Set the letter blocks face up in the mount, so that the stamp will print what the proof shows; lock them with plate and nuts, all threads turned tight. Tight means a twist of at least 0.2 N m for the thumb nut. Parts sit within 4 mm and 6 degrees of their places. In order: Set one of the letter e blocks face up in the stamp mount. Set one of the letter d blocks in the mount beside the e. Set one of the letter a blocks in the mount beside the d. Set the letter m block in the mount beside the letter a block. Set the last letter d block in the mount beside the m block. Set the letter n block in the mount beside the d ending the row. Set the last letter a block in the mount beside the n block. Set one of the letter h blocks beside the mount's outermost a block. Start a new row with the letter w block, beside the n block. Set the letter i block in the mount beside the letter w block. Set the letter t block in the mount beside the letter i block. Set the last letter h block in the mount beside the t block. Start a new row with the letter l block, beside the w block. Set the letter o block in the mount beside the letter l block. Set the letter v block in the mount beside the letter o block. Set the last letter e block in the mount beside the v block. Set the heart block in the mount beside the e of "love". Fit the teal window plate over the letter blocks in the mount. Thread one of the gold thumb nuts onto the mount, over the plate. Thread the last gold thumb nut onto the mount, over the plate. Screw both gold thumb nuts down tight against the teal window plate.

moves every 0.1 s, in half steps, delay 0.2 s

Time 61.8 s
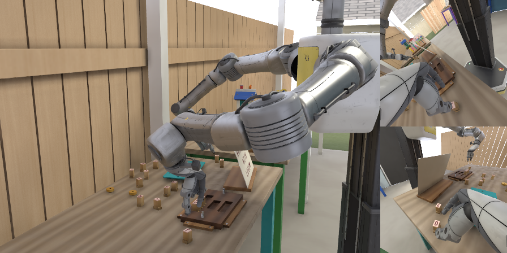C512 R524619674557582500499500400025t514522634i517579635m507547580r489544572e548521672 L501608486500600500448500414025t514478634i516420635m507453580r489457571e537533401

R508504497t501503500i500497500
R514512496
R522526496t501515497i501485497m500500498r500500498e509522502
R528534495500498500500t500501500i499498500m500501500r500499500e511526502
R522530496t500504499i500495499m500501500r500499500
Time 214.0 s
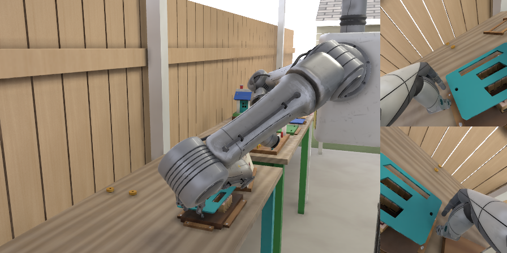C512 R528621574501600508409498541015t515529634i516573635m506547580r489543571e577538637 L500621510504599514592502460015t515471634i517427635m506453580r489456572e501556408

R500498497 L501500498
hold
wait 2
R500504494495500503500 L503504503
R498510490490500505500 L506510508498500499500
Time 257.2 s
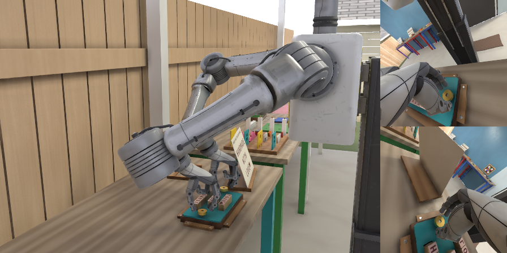C512 R529622564500600499590501544038t514524634i526578636m507578635r489543571e526519613 L508622516500600499407499464037t514476634i526422635m507423635r489456571e479555429

R503510503503388500500 L503510503502388501500
R502514501503412500500 L503512500504412501500
R502512501501444498500 L502510501503444503500
R502506501500474500500 L503508503502474501500
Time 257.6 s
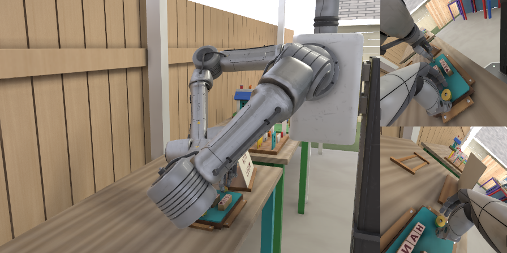C512 R529624564500600499529501596038t514524634i526578636m507578635r489543571e517513596 L508624516501600499463499407037t514476634i526422635m507423635r489456571e496566409

L503502503500492503500
hold
hold
hold
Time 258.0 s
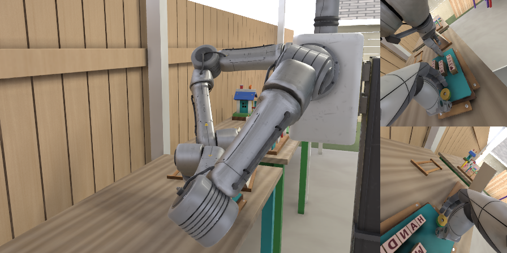C512 R529625564500600499512501599038t514524634i526578636m507578635r489543571e515512591 L508625516500600500480500402037t514476634i526422635m507423635r489456571e506573405

hold
Rt500501500i500497500m500498500 Lt500499500i500501500m500501500
Rt501505500i500493500m500495500 Lt501495500i500504500m500505500
Rm500495500 Li500504500
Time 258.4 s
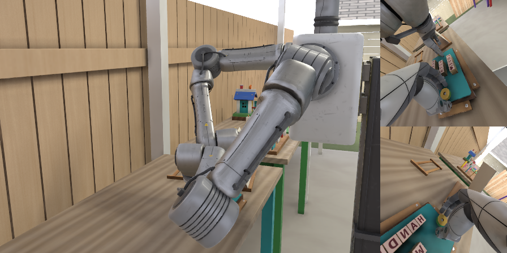C512 R529625564500600500512500599038t514524634i526578636m507577635r489543571e515512591 L508625516500600500480500402037t514476634i526422635m507423635r489456571e506573405

Rt501504500i500493500m500495500 Lt501496500i500504500m500505500
Rt501504500i500493500m500495500 Lt501497500i500504500m500505500
Rt501504500i500496499m500495500 Lt501497500i500504500m500505500
Rt501504500i500499499m500500499 Lt501496500i500504500m500501500
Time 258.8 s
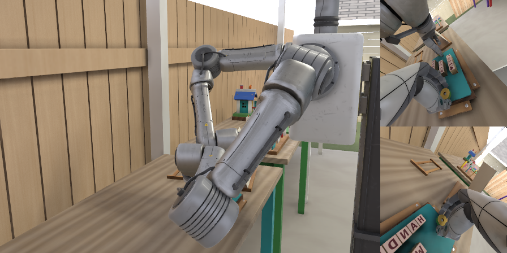C512 R529625564500600500512500599025t515529634i526570636m507571636r489543571e515512591 L508625516500600500480500402026t515471634i526428635m507429636r489456571e506573405

Rt500505499i499494499m500497499 L502500501t500501500i500504500
Rt501511497i499491498m500494498r500500497 Li500505500m500500499
Rt501511497i499490498m500493498 Lt501494499i499502500m500504499
Rt501512496i498491497m499493497r500500497 Lt501487497i499503499m499507498r500500497
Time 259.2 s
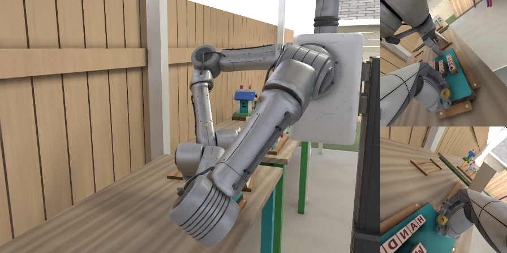C512 R529625564500600500512500599023t515531634i526569636m507571636r489543571e515512591 L508625516500600500480500402025t515471634i526431636m507429636r489456571e506573405

Rt501512496r500500497 Lt501486497i499504498
R503500500500502500500t501512497r500500497 L503498500500502500500t501486497i499505498m500507498r500500497
R504498501500520500500t501513496i499491497r500500497 L502498501500520500500t501487497r500500497
R504498501500544500500t501515496i498490497m500493497r500501497 L503498503500544500500t501487496i499506498r500500497
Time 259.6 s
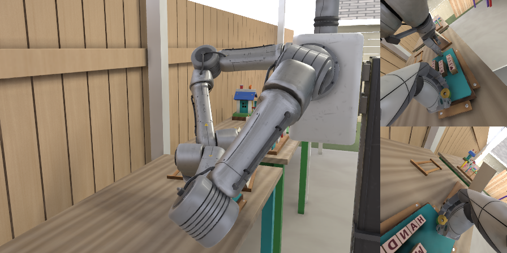C512 R529625564500600500512500599021t515531634i526568636m506569635r489543567e515512591 L508625516500600500480500402022t515469634i526431635m506431635r489456568e506573405

R504500501500578500500t501516496i498489497r500501497 L503500503500578500500t501486496m499508497r500500497e407428546
R504498501500606500500t501516496r500501497 L503500503498606499500t501484496i499507498m499509497r500499497
R504500501499620502500t501515496r500501498 L503498503498620499500t501482495i499507498r500499497e399430603
R504500501499622502500t501515496 L503498503498624499500t501482495r500499497
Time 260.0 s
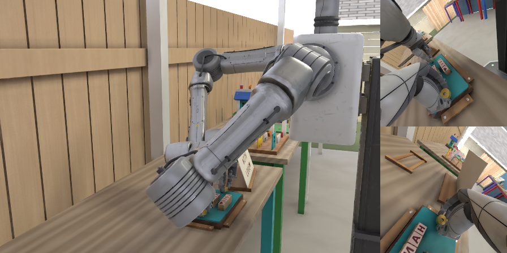C512 R529625564500600501550499587021t515531634i526568636m506569635r489544563e517515596 L508625516499600500443500418021t515469634i525432635m507431635r489456564e495565409

R504498501499622502500t501516495m500494498r500502499 L505498504498624499500t501482495m500509497r500499498
R504500501497622500500t501516495e564524594 L505498504498626499500t501482495
R503500500497624500500t501516495 L505498504498626499500t501482495r500499499
R503498500499620502500t501516495 L505498504498622499500t501482495
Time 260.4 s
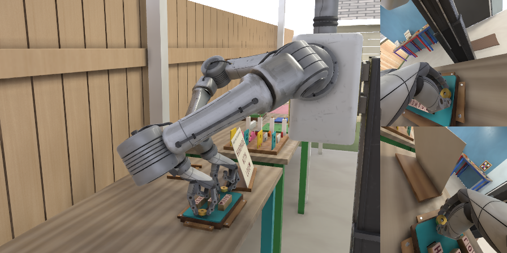C512 R529625564500600501599500517021t515531634i526567636m506568635r489546561e527523614 L508625516499600501400499490021t515469634i526432635m506431636r489454561e478554430

R504498501499598502500t501516495 L505498504497600500500t501482495
R503498500499570502500t501516495 L505498504499574502500t501482495
R503498500499538502500t500516495 L504498501499542502500t501482495
R503498500499514502500t500516495 L504498501t501483495
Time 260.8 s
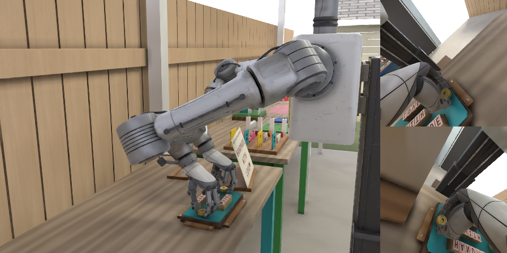C512 R529625564501600501580500439021t515531634i526567636m506568635r489547560e543526633 L507625516500600500425500566021t515469634i526432635m507431636r489454560e473550455

Rt500511497i498492497m501497499 Lt501483495
Rt500511497 L503498503500500500500t501483495
Rt500509498i498494498 Lt500486496i499506498m500508497
Rt500504499i499497499m500499499 Lt500495499i500502500m500503499
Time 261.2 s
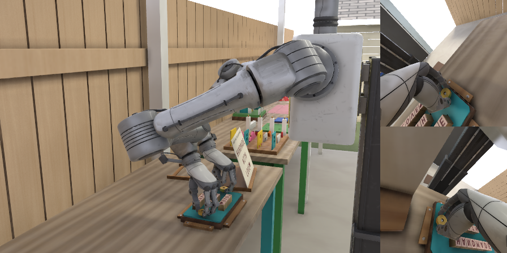C512 R529625564500600500575500434021t515531634i526567636m507569635r489547560e545527635 L508625516500600500430500572021t515468634i526432635m507431636r489454560e473550457

Rt500501500i500500501m499500500 Lt500501500i499500500m499500500
Rt500500499i500501500m499500500 Li499500500m500499500
Rt500499500m500501500 Lt500501500i500500499
Ri500501500 Lt500501500i500500499
Rt500498500i500503500m500503500 Lt500503500i500498500m500498500
Rt499495500i500508500m500507500r500499503 Lt499506500i500494500m500493499r500501503
Rt499494500i500509499m500508500r500498506 Li499492500m500493499r500501506
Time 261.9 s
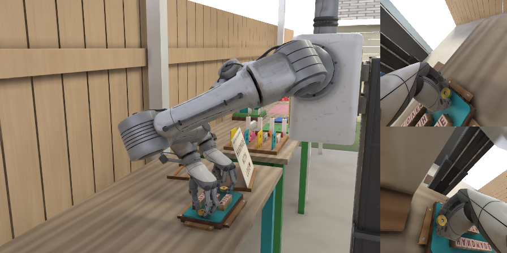C512 R529625564500600500576500435025t515528634i526569636m506571635r489547560e545527635 L508625516500600500430500572026t515470634i526429635m507429636r489454560e473550458

Rt499497500i499506499m500504500r500497507 Li499495500m500496499r500501506
Rr500498506 Li500499500r500501506
Ri499500500r500499504 Lr500501505
R501498498500498500500i500499500m501500500r500500503 L503498497500498500500r500501504
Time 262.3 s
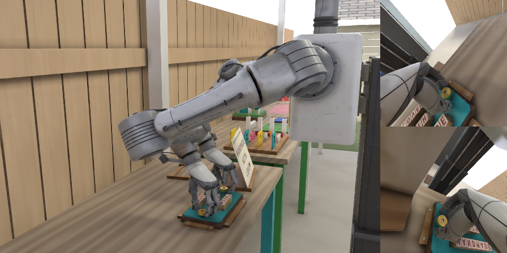C512 R529625564500600500576500435039t514523634i526578635m506578635r489544566e545527635 L508625516500600500430500572038t514476634i525421635m507422635r489455566e473550458

R501490498500480500500 L503490497500480500500
R501482498500456500500 L503482497500456500500
R500482497500424500500 L500484497500424500500
R500490497502396501500 L500490494500396500500
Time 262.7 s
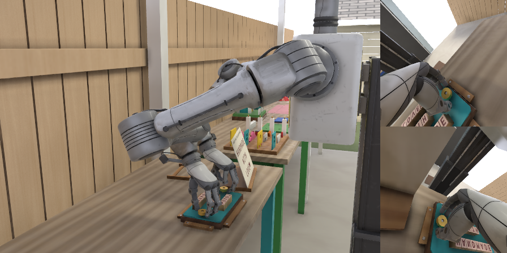C512 R529624564500600500579500439038t514523634i525578635m507578635r489544571e544526634 L508624516500600500427500568038t514476634i526422635m507422635r489456571e473550456

R501494496503380500500 L500496494500380500500
R501496496503374500500e421472399 L501498496503376500500
R501498498503376500500 L503498497503376500500
R503498500503376500500 L501500498502376501500
